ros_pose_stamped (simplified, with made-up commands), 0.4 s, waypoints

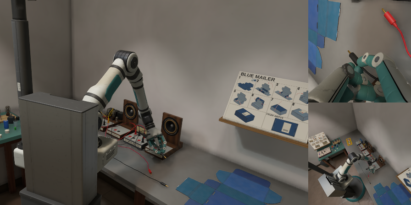R 477 -233 94, -29 -57 -77, 79 31 -53, 22, tips 0 24 110, 8 -5 143, -16 -19 81, -6 5 143, -16 -5 147. Base. Camera -720 -542 787, 91 29 -30, 33 -94 9
pose: {position: {x: 0.4766, y: -0.2328, z: 0.0937}, orientation: {x: 0.478, y: 0.809, z: -0.342, w: 0.021}}
gripper: {position: 0.0215}
thumb: {thumb_x: 0.0000, thumb_y: 0.0237, thumb_z: 0.1096}
index: {index_x: 0.0077, index_y: -0.0046, index_z: 0.1433}
middle: {middle_x: -0.0157, middle_y: -0.0185, middle_z: 0.0812}
ring: {ring_x: -0.0063, ring_y: 0.0054, ring_z: 0.1433}
little: {little_x: -0.0158, little_y: -0.0054, little_z: 0.1469}
base: {forward: 0.0000, left: 0.0000, turn_left: 0.000}

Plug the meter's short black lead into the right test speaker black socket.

pose: {position: {x: 0.4877, y: -0.2288, z: 0.1268}, orientation: {x: 0.554, y: 0.803, z: -0.217, w: -0.022}}
gripper: {position: 0.0199}
thumb: {thumb_x: 0.0000, thumb_y: 0.0283, thumb_z: 0.0999}
index: {index_x: -0.0025, index_y: 0.0022, index_z: 0.1361}
middle: {middle_x: -0.0122, middle_y: -0.0165, middle_z: 0.0928}
ring: {ring_x: 0.0026, ring_y: -0.0027, ring_z: 0.1361}
little: {little_x: -0.0154, little_y: -0.0050, little_z: 0.1466}
base: {forward: 0.0001, left: 0.0002, turn_left: 0.000}
